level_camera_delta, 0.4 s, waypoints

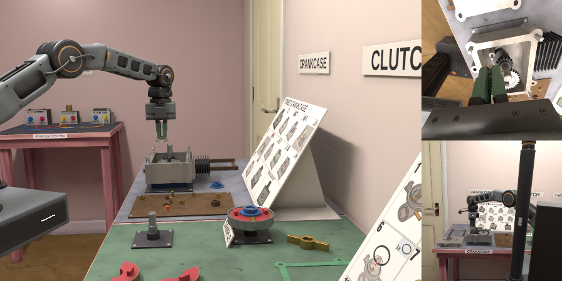R -164 206 1300, 0 100 -1, 100 0 5, 7. Base. Camera 354, 0 17 98, 100 2 0

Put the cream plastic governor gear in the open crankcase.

R500533500500500500498
